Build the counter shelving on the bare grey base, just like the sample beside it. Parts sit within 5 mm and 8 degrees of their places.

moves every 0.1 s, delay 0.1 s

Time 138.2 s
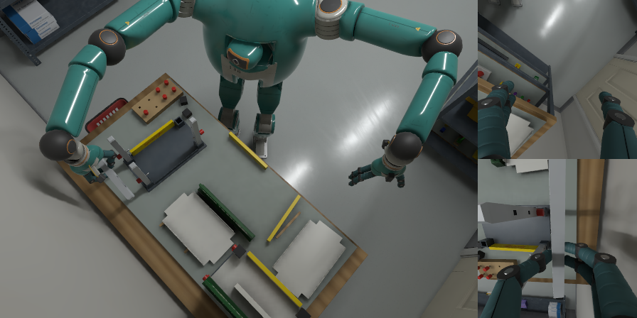C570 R406719322509599508430512430012t500486643i512515646m488515645e417670390 L613736317509599489599490488126t500575646i512426646m488426647e638670392

R497484501
R497484501
R497484500
R497484500e526504486
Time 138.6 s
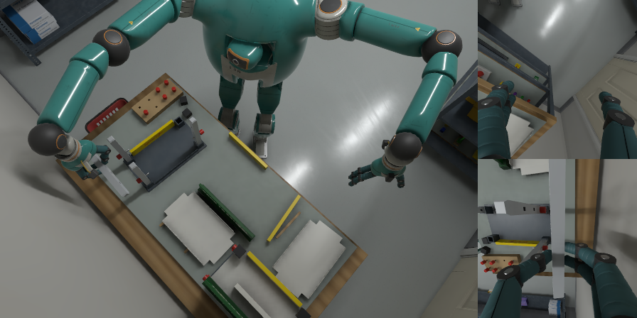C570 R404712323509599508430512430012t500486643i512515646m488515645e421669388 L613736317509599489599490488126t500575646i512426646m488426647e638670392

R501484501e530505485
R508482502e511493497
R514479502e486480512
R516476504e483477516
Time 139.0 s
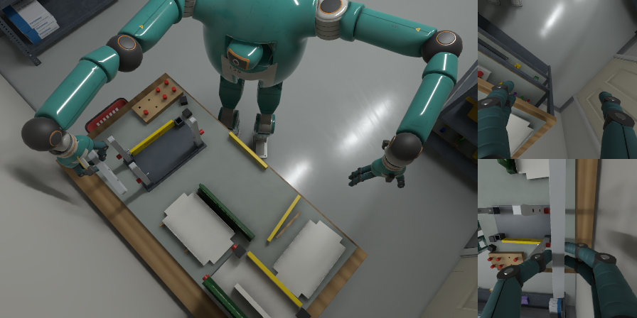C570 R407704323509599508430512430012t500486643i512515646m488515645e425666386 L613736317509599489599490488126t500575646i512426646m488426647e638669392

R521480505e489481513
R533480505e488479515
R542482506500500499500e491480515
R549487508
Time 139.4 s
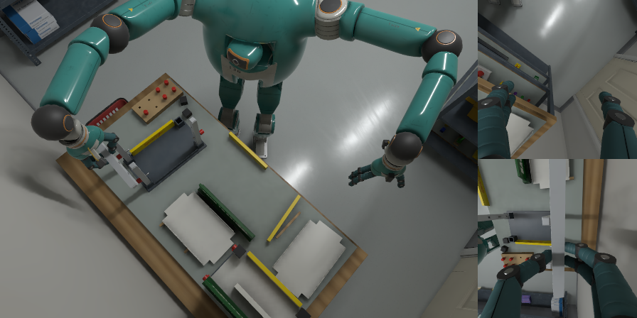C570 R420696325509599509430512430012t500486643i512515646m488514645e421657392 L613736317509599489599490488126t500575646i512426646m488426647e638670391

R553490508
R546513506
R537536502
R531549500e494512497
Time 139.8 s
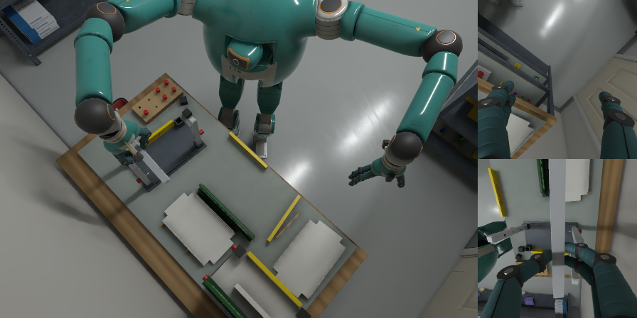C570 R440701328509599509430512430012t500486643i512515646m488514645e419656395 L613736317509599489599490488126t500575646i512426646m488426647e638670391

R529549499e497515495
R529546500e499518492
R527542500
R523533500
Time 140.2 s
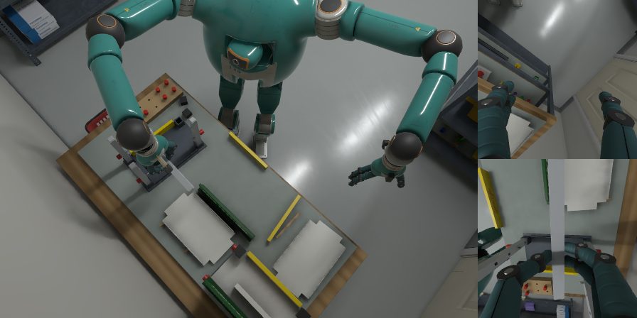C570 R453721327509599509430513430012t500486643i512515646m488514645e418663391 L613736317509599489599490488126t500575646i512426646m488426647e638670391

R519521500
R511510501t500519491i500480491m500483493
R504504501
R500500500
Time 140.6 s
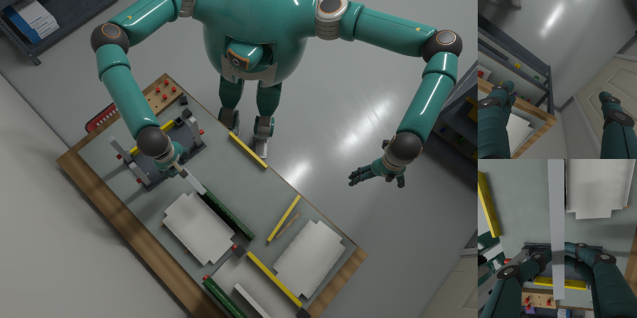C570 R458727328509599509430513430012t500486644i512515646m488514645e420665390 L613736317509599489599490488126t500575646i512426646m488426647e638670392

hold
hold
B498501494
B496502482
B492503468
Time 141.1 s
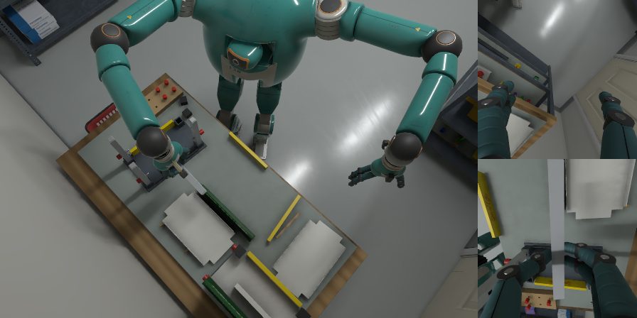C570 R457727329510599509429513431012t500486644i512515646m488514645e419665393 L612736316509599489599490487126t500575646i512426646m488426647e637670389

B489504456
B486505446
B484506437
B483506430
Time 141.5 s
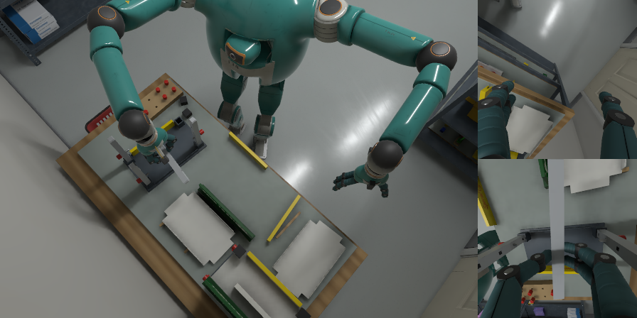C570 R442727343511599507420513441012t500486644i512515646m488514645e413665414 L594736309507599488596490473126t500575646i512426646m488426647e628670377

B482507425
B481507425
B482507427
B483507431
